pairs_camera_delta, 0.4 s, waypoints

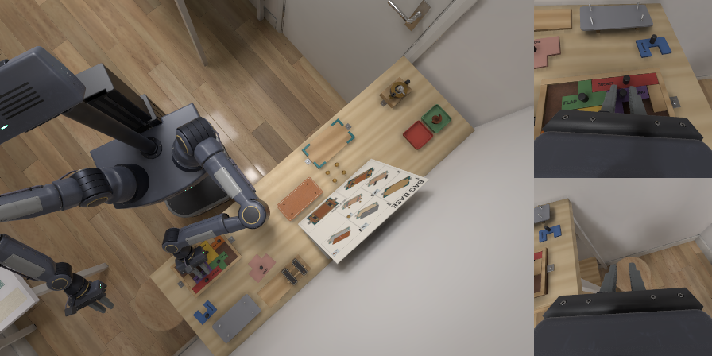R -593 477 1097, 35 72 61, -88 47 -5, 21. L -254 380 1189, 35 71 61, -88 48 -5, 21. Base. Camera 1256, 1 -10 -100

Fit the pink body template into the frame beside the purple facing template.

R: position x=+0 y=+0 z=+0 | L: position x=+37 y=-13 z=-37 rotation rx=+0.2 ry=-1.5 rz=-15.3 grip=+11 | base forward=+0 left=+0 turn_left=+0.0
